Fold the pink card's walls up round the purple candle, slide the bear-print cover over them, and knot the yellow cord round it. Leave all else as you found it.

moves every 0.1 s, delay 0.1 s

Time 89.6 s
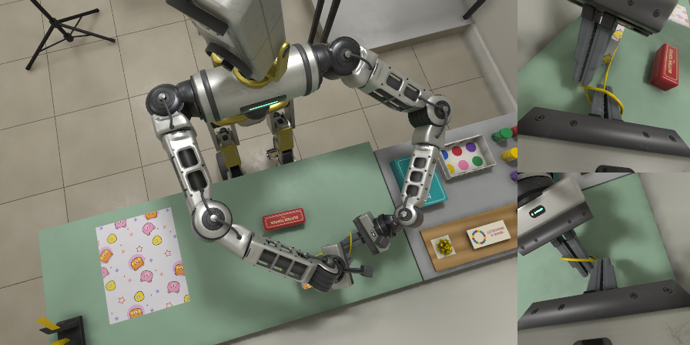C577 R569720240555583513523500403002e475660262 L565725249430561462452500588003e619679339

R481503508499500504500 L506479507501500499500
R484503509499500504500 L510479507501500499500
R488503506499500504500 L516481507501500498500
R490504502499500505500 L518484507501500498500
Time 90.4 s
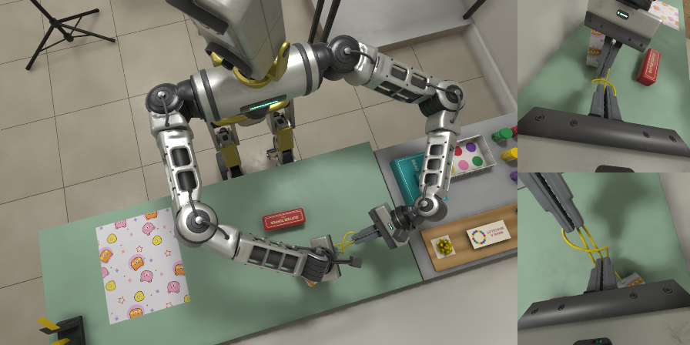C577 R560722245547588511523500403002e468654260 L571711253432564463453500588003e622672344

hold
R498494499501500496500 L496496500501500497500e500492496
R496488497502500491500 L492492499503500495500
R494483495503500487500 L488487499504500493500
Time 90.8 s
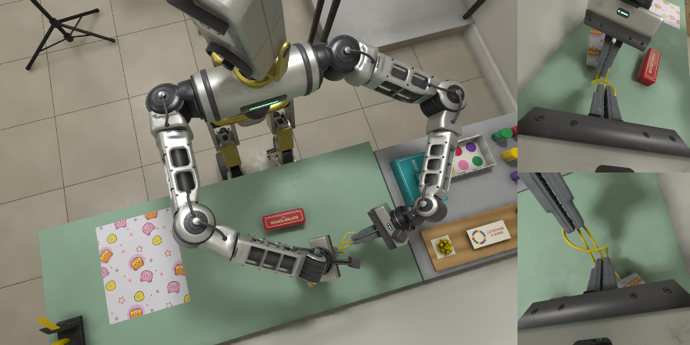C577 R559720244550586512523500403002e467654260 L570710253434566464453500588003e622671343

R493480494504500484500 L485486499505500491500
R491480492504500483500 L483484497505500490500
R488483491504500482500 L480485496505500490500
R486487489504500482500 L477487495505500490500
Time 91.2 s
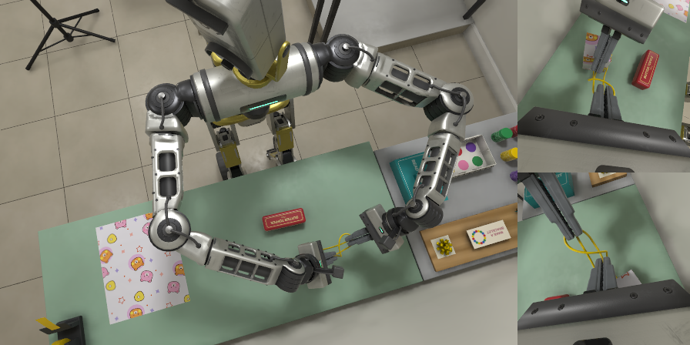C577 R556712241568571516523500403002e454658257 L564704252443576469453500588003e621665338

R484491488504500482500 L475488494506500490500
R483494487504500483500 L474489492506500489500
R481496485504500483500 L472490491506500488500
R479497482503500486500 L468490490506500488500
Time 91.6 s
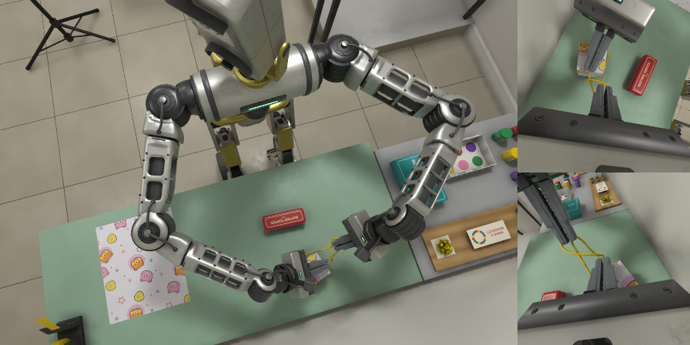C577 R549708236584550519523499403002e440670258 L553699249456587476452500588003e615658326

R477497480502500491500 L463488488507500488500e463477462
R477497479501500495500 L460486485506500489500e456476462
R477497478501500498500 L458482482504500492500e454479467
R479496479500500500500 L459477480500500499500
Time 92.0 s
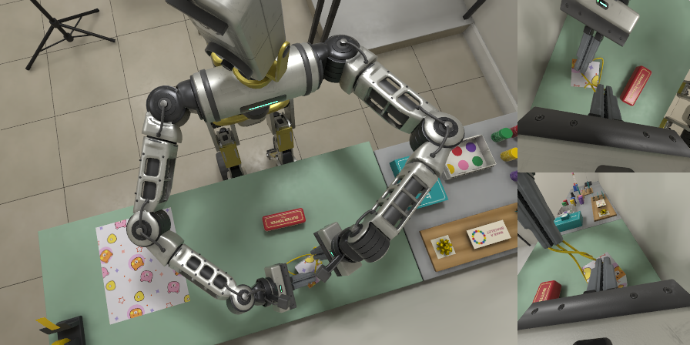C577 R539707227590539521523499403002e434678260 L537694243471595485452500588003e600648310

R481495480499500502500 L461471477497500505500
R484494484499500505500 L469467472495500508500
R487493488499500506500 L477466468495500509500
R490495492499500505500 L486471470496500508500
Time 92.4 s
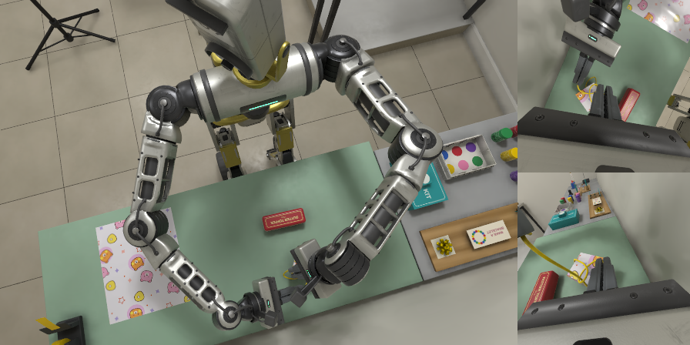C577 R531705219588542521523500403002e433676260 L522681232466592481452500588003e584643301

R492496494499500504500 L491478476497500506500
L496487486498500504500
R499499500
L501500500499500500500
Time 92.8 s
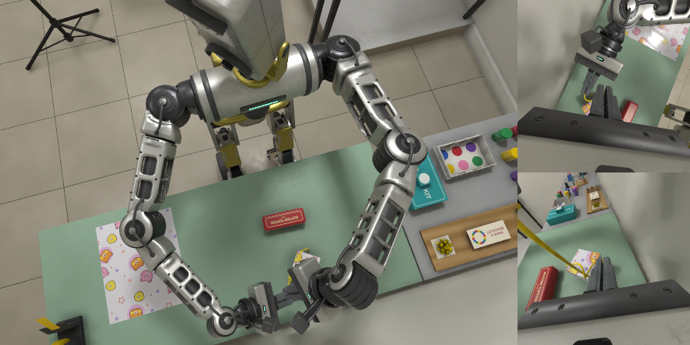C577 R529703217586547520523500403002e433673259 L519673224458588478453499588003e575642297

hold
hold
R502500499500504501500 L503500498500498500500
R503499498500508501500 L507500497499496501500
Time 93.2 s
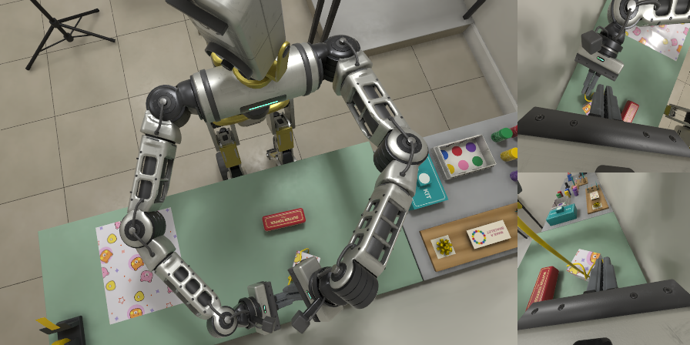C577 R529703217586547519522500402002e432673259 L519673224459588478452500588003e575642297

R504498497500513502500 L511499496499495502500
R505498497500516502500 L514500495499493502500
R505498497500518502500e487484501 L515500495499492501500
R505498496500519502500e489479501 L516500495499492501500
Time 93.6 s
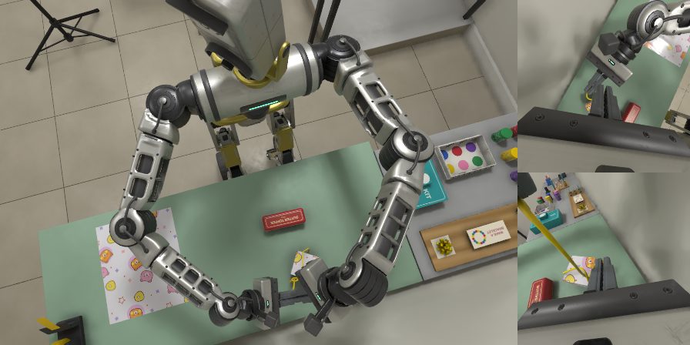C577 R531703216587549502502500400002e428670260 L524673222459587473445500583003e579642299

R504497496500519502500e495472499 L515500496499493502500
R504498496500518502500 L515500497499492502500
R503497496500517502500 L513500498499493502500
R503498497501516502500 L512500500499494501500
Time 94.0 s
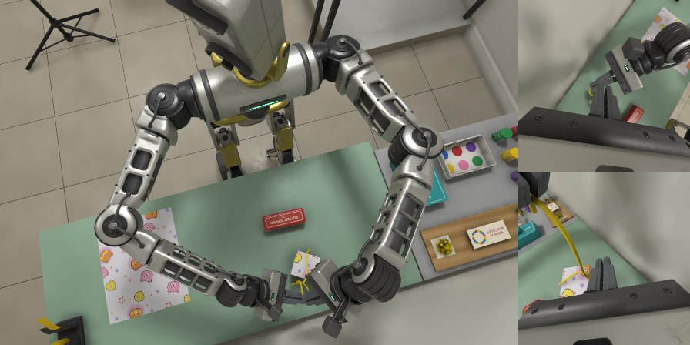C577 R533702215583552479476499403002e425659260 L531673220461586467435500576003e584642301

R499494495501512503500e517454503 L517501507497495503500
R495489492502507505500e506478503 L528502520494497506500
R493486490503503506500e498497501 L533507532493499507500
R490485488504501507500 L531513539494500507500
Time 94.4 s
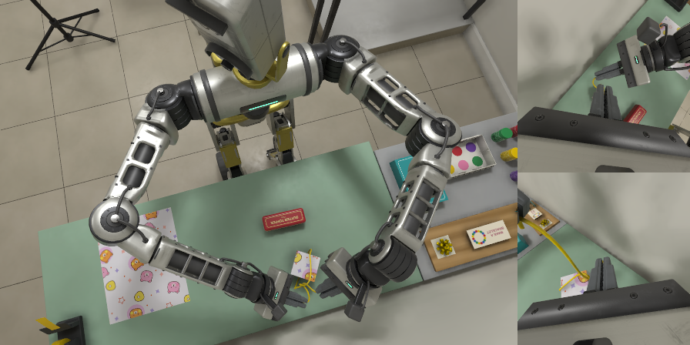C577 R532698212576557468462499408002e430642261 L540674226458581459431500572003e595644307

R489486489503500506500 L524517538496500506500
R490488490502500505500 L517516532497501504500
R493492493501500503500 L510512521498501502500
R497497497501500501500 L504506509
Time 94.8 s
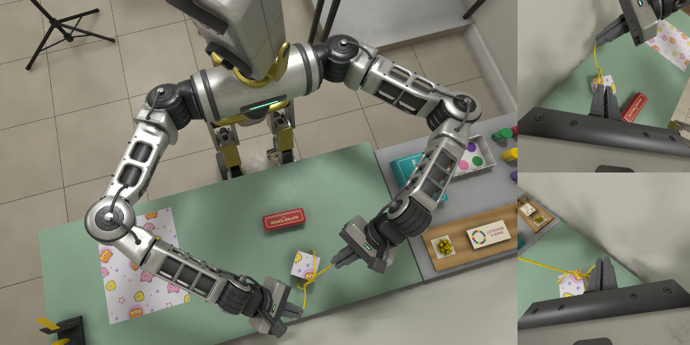C577 R528693208571564470462499408002e429643261 L549680241452575454431500572003e613651324

hold
hold
L500500500
R498501499 L501504504
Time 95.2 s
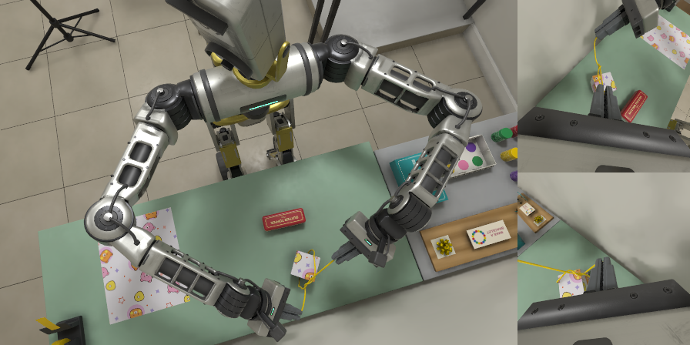C577 R527692207571564470462500408002e429643261 L550681242452574454431500573003e615653327

R494504497500500501500 L502512511500500501500
R489508495501500502500 L504521520499500502500
R485512494501500502500 L506529528498500502500
R484514493501500502500 L507533532498500502500e516513533
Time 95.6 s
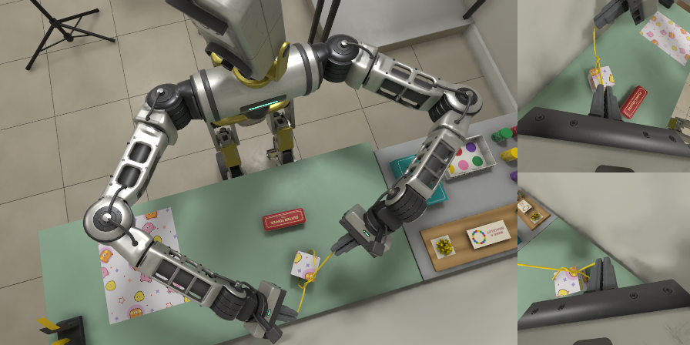C577 R523696206569566471462500408002e427645261 L551689250450573453431500573003e620657334

R484515492501500502500 L507533531499500502500e514511532
R486516492501500503500 L507529526499500501500
R489516492 L506525519
R491517491501500502500 L506521514
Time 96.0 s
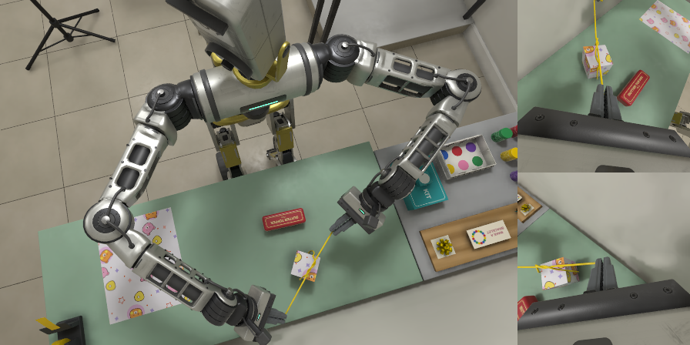C577 R518701203567568472462500408002e425648261 L553701260449571451431500572003e623660344

R492520490 L506521512
R493521490500500501500 L507520512
R494520491500500501500 L507519511
R496514493 L505515508
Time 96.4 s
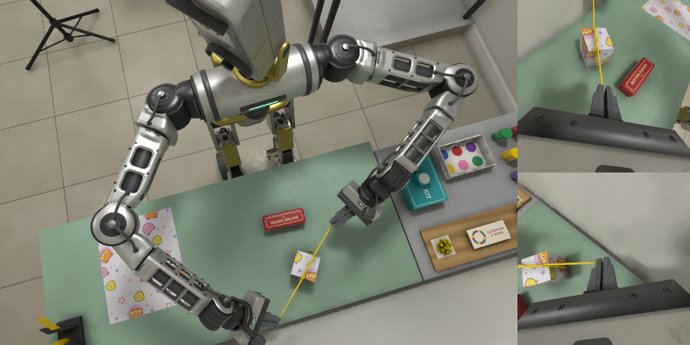C577 R515710198566570473462500407002e425654260 L556709265449571451431500572003e625664351

R498507496500500501500
hold
hold
hold
R498500497 L502501503
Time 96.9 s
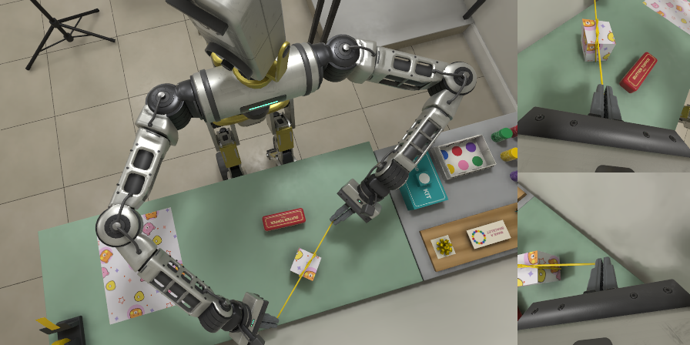C577 R514713197566571473462500407002e427656260 L557712267449571451431500573003e625665353

R496501495 L503502505
L503501504
R497502496 L502503503
R497510497 L501511501501500500500
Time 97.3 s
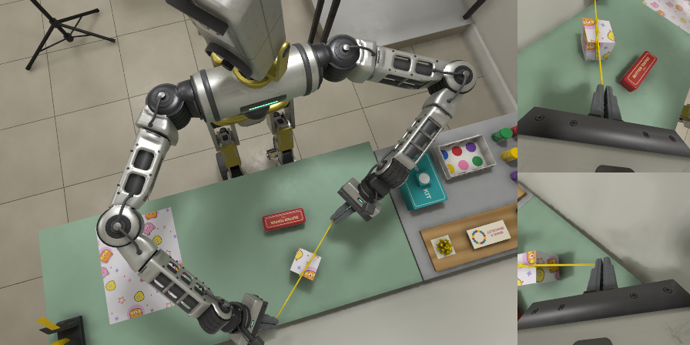C577 R514713197566571474463500407002e427657260 L557713268449570451431500573003e625665354

R498520498 L501521500
R499526500 L500526498
R500527502 L498527497
R501526503 L497527495
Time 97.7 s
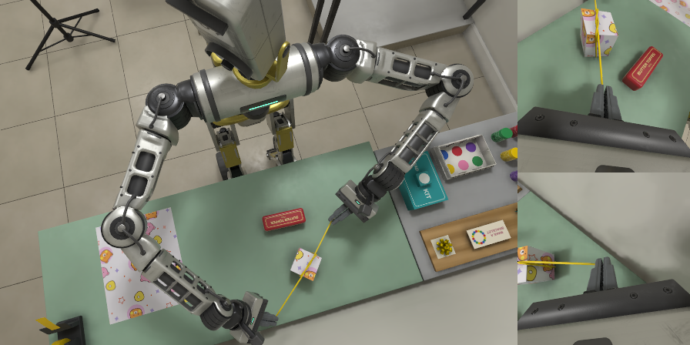C577 R514720197566571474463500407002e428661259 L557719267448570451431500573003e625668353

R502524504 L496525494e496507487
R501516502 L498516497
L500507500
hold
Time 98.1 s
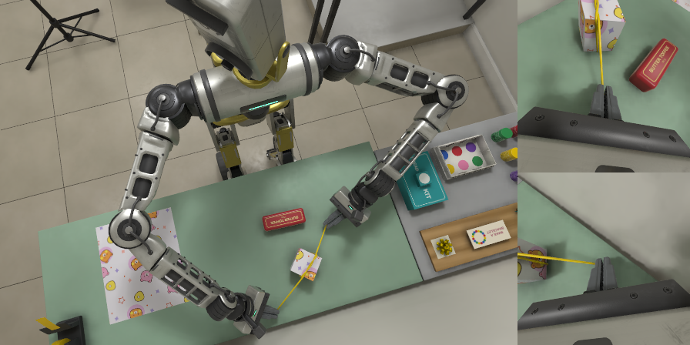C577 R515728199566570474463500407002e429665259 L555728264448570451431500573003e624671348

hold
R500504502 L499504497
R503506507 L496506493
R506507509 L494507490
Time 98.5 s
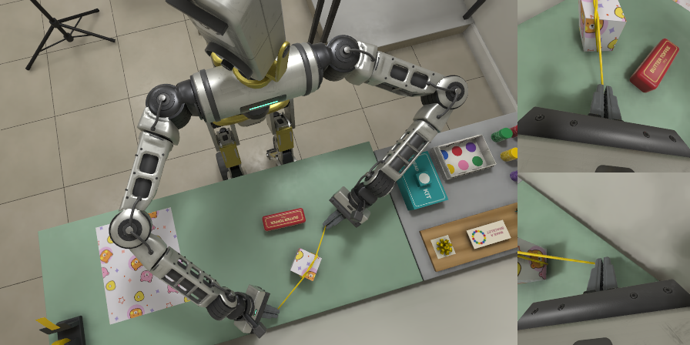C577 R516729200566570473463500407002e429665259 L555729264448570451431500573003e623671347

R507505510500500500520 L493505490500500500519
R505503507 L496502493
hold
hold
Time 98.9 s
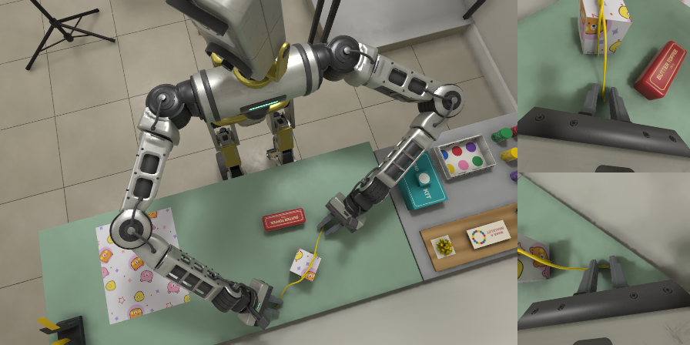C577 R518731203566570473462500407022e429664259 L553731260448570451431500573022e622673343

R500498501 L500498500
R499489500e500489499 L500489501
R498478500e496482500 L501478502
R494467500 L504467506
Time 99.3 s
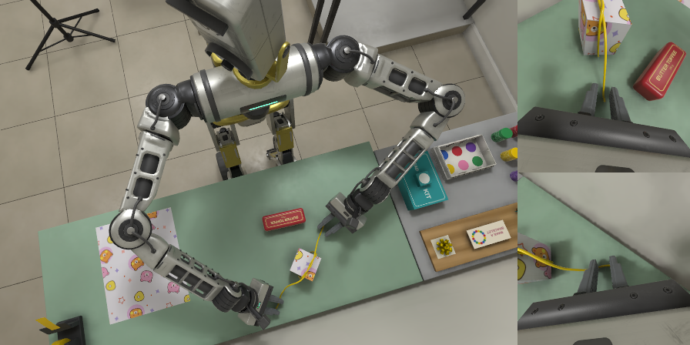C577 R518729203565571473462500407022e429662259 L553729260448571451431500573022e622672343

R490461500 L507461510
R486459500 L509459515
R483461501 L511462518
R484469501 L510469516
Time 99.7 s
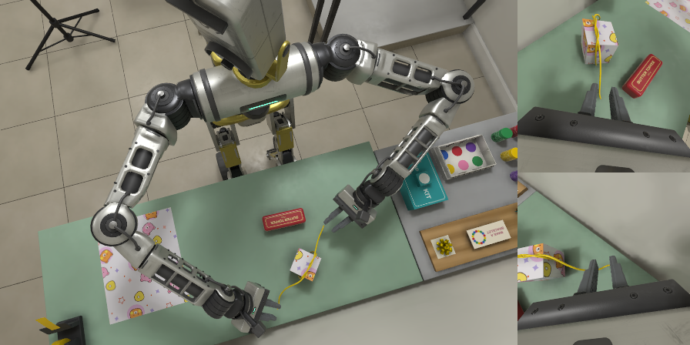C577 R514714203565571473462499407022e424653261 L555714264449570451431500572022e625665350

R488477501 L507477512
R493488500 L504488506
hold
hold
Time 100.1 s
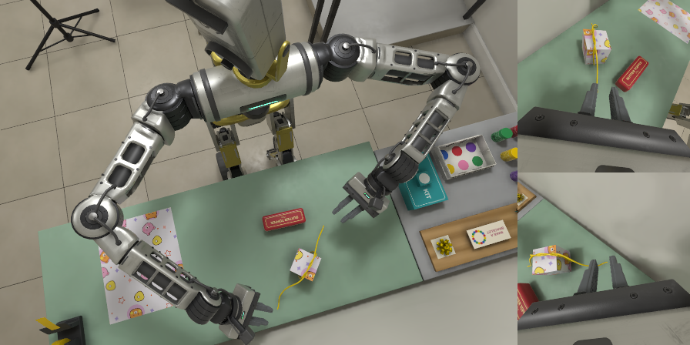C577 R508703204566570473462500407022e418649263 L559703270449570451431500572022e626662357

hold
hold
hold
hold
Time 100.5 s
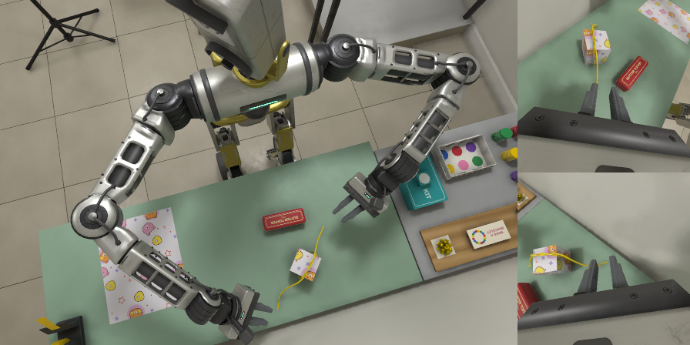C577 R508704204566571473462500407022e418649263 L559703269449570451431500573022e626662357

hold
hold
hold
hold
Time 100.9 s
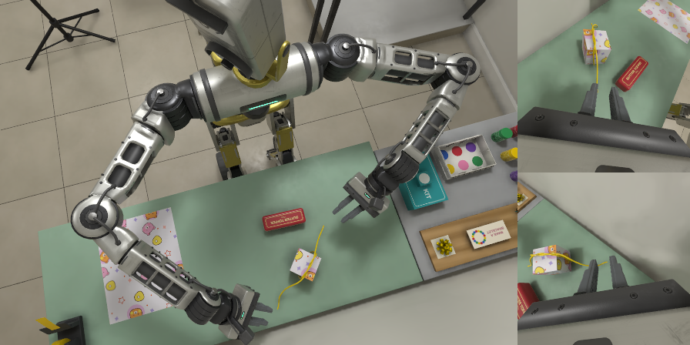C577 R508704204566571473462500407022e418649263 L559703269449570451431500573022e626662357

done
